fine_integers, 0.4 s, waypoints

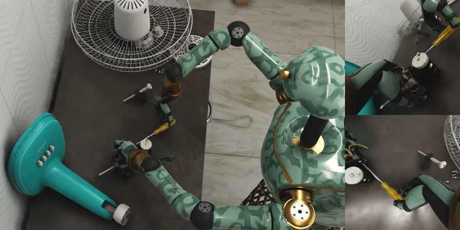R 424 -168 46, -32 58 -75, 58 -51 -64, 11, tips 13 26 104, 19 49 106, 3 49 105. L 532 -37 48, 13 -10 -99, -68 71 -17, 71, tips 3 1 103, 18 -85 106, 3 -81 105. Camera 373 714 1615, 2 -50 -86, -100 -9 3
42434,-16799,4640,-22432,-9078,1045,1062,1299,2589,10448,1936,4909,10617,345,4913,10544,53197,-3666,4843,-11324,28286,-2247,7063,341,53,10346,1839,-8452,10560,341,-8088,10525

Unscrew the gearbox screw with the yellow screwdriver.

42307,-16470,5150,-28201,-12121,-2496,51,1448,4329,9892,1710,3410,10011,364,4555,10378,53072,-3778,4414,-11210,28344,-2361,5588,1461,-4727,9356,1698,-5363,10748,346,-6369,10376
